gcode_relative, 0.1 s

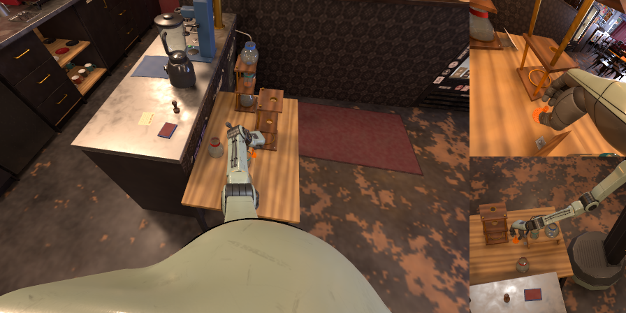R 773 134 89, 12 12 -99, 72 -70 0, 26, tips 19 34 149, 30 79 150, 8 79 150, -13 48 80. Camera 99 21 965, 55 17 -82, 29 -96 0

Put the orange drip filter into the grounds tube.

G91 G1 X0.0 Y0.0 Z0.0 A0.0 B0.0 C0.0 S26.4
